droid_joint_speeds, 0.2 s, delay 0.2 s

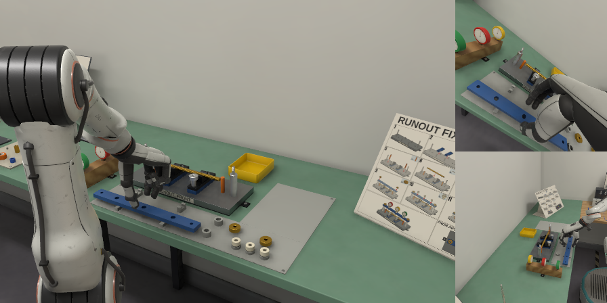R joints -35 -9 133 -51 36 57, 475 221 39, 0 1 -100, 100 0 0, 45, tips 21 33 177, 34 100 178, 9 99 178, -14 57 94, -30 55 85. Torso joints 373. Base. Camera -307 -487 651, 79 45 -42, 49 -87 0

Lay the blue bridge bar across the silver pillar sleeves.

[0.00, 0.11, 0.07, -0.18, -0.16, 0.30, 0.67, 0.000, 0.000, 0.000, 0.000, 0.000, 0.000, 0.000, 0.000, 0.000, 0.000, 0.000, 0.000, 0.000, 0.000, 0.000, 0.000, 0.000, 0.000, 0.00]
